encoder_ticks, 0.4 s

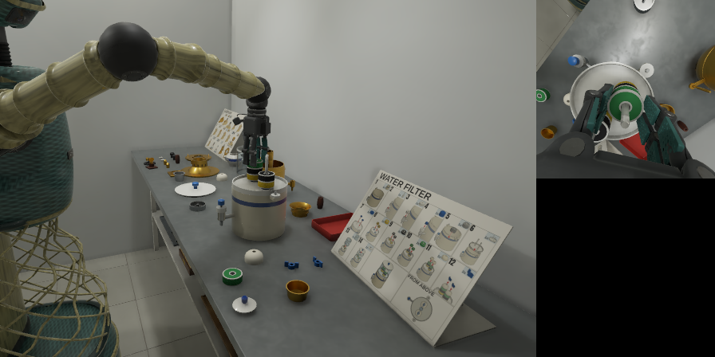R joints 121 33 57 90 -63 -77 -85, 818 -166 251, 0 0 -100, 75 66 0, 51. Torso joints 551. Base. Camera 552 -1304 557, 25 92 -31, 97 -25 4
3427,2428,2697,3071,1327,1173,1075,51,551,0,0,2048

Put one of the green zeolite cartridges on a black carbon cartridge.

3427,2428,2696,3071,1327,1174,1076,63,551,0,0,2048
